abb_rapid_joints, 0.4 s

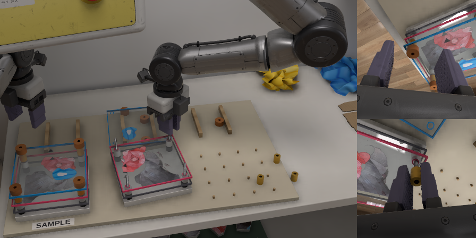R joints -29 51 -44 133 9 -78 30, 96 -244 905, 0 0 -100, 50 -87 0, 15. L joints -25 7 -38 133 -10 -109 -10, 164 76 965, 0 0 -100, -71 -71 0, 56. Torso joints 633. Base. Camera -801 46 1628, 76 -26 -60, -33 -94 0
T_ROB_R: MoveAbsJ [-28.9,50.8,-43.6,133.3,9.1,-77.7,30.3], vmax, fine, tool0;
T_ROB_R: g_MoveTo 14.6;
T_ROB_L: MoveAbsJ [-24.8,7.1,-38.5,133.1,-10.3,-109.0,-10.5], vmax, fine, tool0;
T_ROB_L: g_MoveTo 56.0;
Set_torso [633.3];
Set_base [0.0,0.0,0.0];

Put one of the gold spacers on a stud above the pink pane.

T_ROB_R: MoveAbsJ [-28.4,49.5,-44.1,129.6,8.7,-75.2,29.5], vmax, fine, tool0;
T_ROB_R: g_MoveTo 27.6;
